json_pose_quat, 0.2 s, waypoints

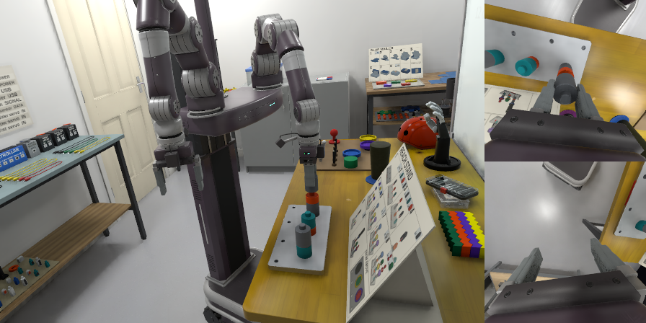R 174 -445 982, 0 -1 -100, 78 62 0, 94. L 388 -102 890, 0 0 -100, -34 94 0, 40. Base. Camera 850 -964 1364, -61 70 -37, 79 60 -13
{"right": {"position": [0.174, -0.445, 0.982], "rotation": [0.002, 0.435, 0.900, -0.003], "gripper": 0.094}, "left": {"position": [0.388, -0.102, 0.890], "rotation": [0.001, -0.173, 0.985, -0.001], "gripper": 0.040}, "base": [0.000, 0.000, 0.000]}

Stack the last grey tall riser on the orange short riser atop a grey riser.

{"left": {"position": [0.387, -0.102, 0.879], "rotation": [0.002, -0.173, 0.985, -0.003], "gripper": 0.030}}
